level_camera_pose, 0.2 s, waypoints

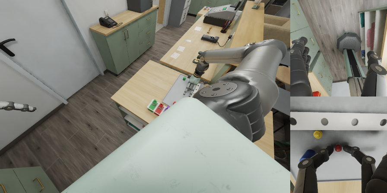R 401 690 539, -2 100 -5, -48 -5 -88, 20, tips 0 -20 144, 23 102 129, 0 18 146, -23 102 129. L -482 322 108, 0 100 0, 79 0 62, 126, tips 0 76 145, 23 -74 147, 0 -74 147, -23 -74 147. Base. Head -38 57. Camera 1576, 0 84 54, 100 0 0
R600672385498600495452495412020t500500500i500500500m500500500r500500500 L380581277500600500579500562126t500500500i500500500m500500500r500500500 B500500500 E500500

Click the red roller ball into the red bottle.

R600672385498600495452495412013t500504500i500500501m500495500
